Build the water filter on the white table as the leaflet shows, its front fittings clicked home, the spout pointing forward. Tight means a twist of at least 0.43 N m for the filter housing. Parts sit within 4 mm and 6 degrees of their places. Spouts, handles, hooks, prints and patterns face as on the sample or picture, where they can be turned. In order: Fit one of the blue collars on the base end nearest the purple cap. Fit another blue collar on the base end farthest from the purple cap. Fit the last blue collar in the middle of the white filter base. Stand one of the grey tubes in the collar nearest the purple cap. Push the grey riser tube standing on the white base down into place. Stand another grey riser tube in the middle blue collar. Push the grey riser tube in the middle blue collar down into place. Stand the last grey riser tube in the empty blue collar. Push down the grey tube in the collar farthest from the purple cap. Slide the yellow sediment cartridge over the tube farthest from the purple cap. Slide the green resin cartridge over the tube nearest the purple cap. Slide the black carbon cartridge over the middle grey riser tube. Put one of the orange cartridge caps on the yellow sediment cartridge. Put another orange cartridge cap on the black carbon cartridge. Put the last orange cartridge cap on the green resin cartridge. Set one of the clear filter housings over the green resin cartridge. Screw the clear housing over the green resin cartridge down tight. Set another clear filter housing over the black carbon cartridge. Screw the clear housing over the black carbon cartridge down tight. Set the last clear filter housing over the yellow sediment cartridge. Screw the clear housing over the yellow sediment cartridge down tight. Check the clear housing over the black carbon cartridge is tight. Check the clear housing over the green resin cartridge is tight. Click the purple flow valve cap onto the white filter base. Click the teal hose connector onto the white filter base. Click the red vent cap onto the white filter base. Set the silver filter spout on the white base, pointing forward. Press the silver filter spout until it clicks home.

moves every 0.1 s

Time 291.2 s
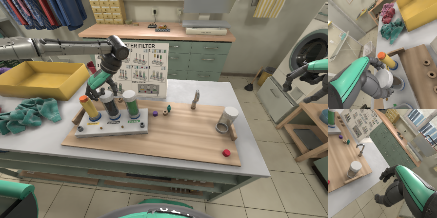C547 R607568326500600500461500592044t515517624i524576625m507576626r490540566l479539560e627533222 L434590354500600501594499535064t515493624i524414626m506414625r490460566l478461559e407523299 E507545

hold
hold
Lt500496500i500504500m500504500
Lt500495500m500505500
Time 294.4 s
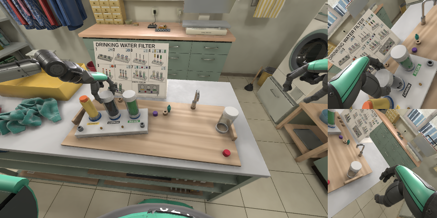C547 R607568326500600500461500592044t515517624i524576625m507576626r490540566l479539560e628533223 L434591353500600500452500413050t515487624i524422625m506421625r490457556l478459551e376531263 E507545

L499499500500540500500
L499499501500542500500
L499500501500544499500
L499500501499547499500
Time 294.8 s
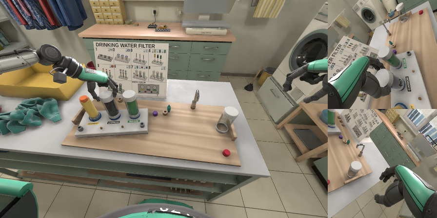C547 R607568326500600500461500592044t515517624i524576625m507576626r490540566l479539560e627533223 L434591354499600501409500459050t516487624i524422625m506421625r490457556l478459551e378530269 E507545

L498500501499550499500
L499500502499552499500e527497540
L499500502500552500500
L499500502500552500500
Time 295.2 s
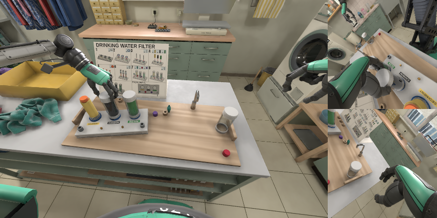C547 R607568326500600500461500592044t515517624i524576625m507576626r490540566l479539560e627533223 L434591354500600502406499534050t517486624i524422625m506421625r490457556l478459551e389530285 E507545

L499500502499550500500t498482497i499510499m500509498e538499537
L499499502499533500500t499493500i499504500m500504500
L500499502t500501500i500499500m500499500
Lt500502500
